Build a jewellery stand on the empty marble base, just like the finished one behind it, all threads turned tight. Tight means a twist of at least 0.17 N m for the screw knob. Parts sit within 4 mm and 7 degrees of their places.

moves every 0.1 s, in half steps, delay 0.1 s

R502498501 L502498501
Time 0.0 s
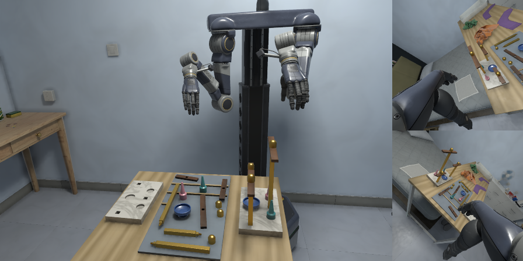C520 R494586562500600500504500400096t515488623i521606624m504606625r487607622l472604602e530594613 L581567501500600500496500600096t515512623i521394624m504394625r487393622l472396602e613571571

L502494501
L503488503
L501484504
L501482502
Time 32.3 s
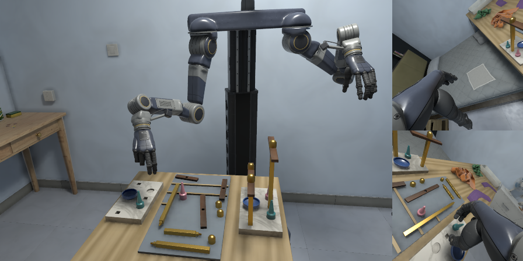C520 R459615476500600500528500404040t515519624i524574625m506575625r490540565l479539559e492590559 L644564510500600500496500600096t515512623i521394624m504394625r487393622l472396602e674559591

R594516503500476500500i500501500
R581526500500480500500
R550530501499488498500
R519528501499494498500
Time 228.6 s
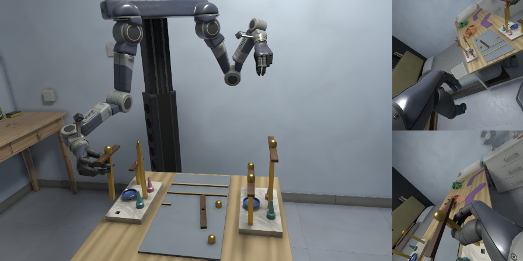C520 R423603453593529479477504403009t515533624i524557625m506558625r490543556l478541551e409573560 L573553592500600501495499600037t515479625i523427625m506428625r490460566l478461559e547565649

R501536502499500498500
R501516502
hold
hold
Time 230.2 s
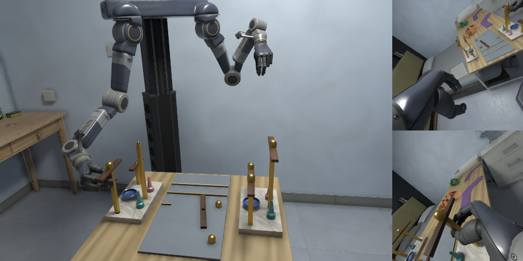C520 R423614453595526480477508403009t516534624i525557625m506558625r490543556l478541551e406571555 L573553592500600501495499600037t515479625i523427625m506428625r490460566l478461559e547565649

hold
hold
R501498502
hold
R502500499
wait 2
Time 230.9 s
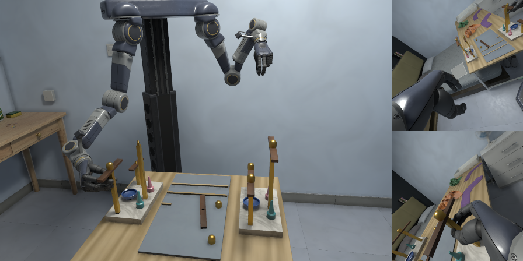C520 R424614453595526480477508403009t516534624i525557625m506558625r490543556l478541551e406571555 L573553592500600501495499600037t515479625i523427625m506428625r490460566l478461559e547565649

R499500502
hold
R501500502
R501500502
R499502502
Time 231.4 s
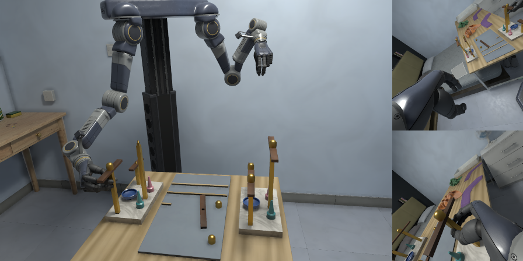C520 R424615453595526480477508403009t516534624i525557625m506558625r490543556l478541551e406571554 L573553592500600501495499600037t515479625i523427625m506428625r490460566l478461559e547565649

hold
R501500502
R501500502
hold
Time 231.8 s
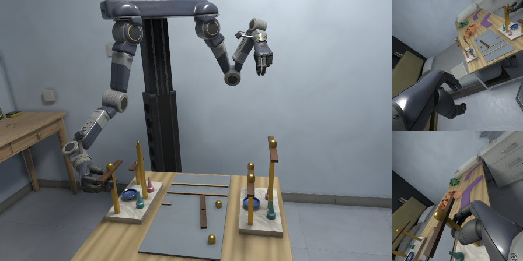C520 R424615453595526480477508403009t516534624i525557625m506558625r490543556l478541551e406571554 L573553592500600501495499600037t515479625i523427625m506428625r490460566l478461559e547565649

hold
R499502502498500499500
R497504503
R497508503498500499500
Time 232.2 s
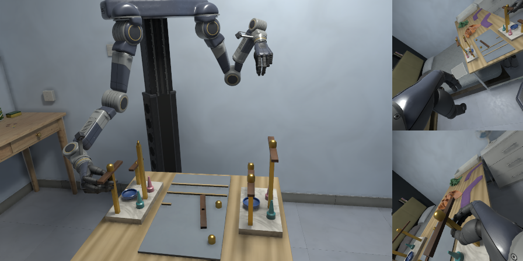C520 R424616453595525480477507403009t516534624i525557625m506558625r490543556l478541551e406571554 L573553592500600501495499600037t515479625i523427625m506428625r490460566l478461559e547565649

R497512503
R499512502
R501508502
R501504502499498498500
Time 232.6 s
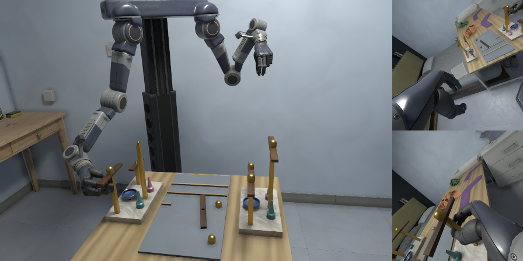C520 R423619453595524480477506403009t516534624i525557625m506558625r490543556l478541551e406570552 L573553592500600501495499600037t515479625i523427625m506428625r490460566l478461559e547565649

hold
R499500502500500500500
hold
hold
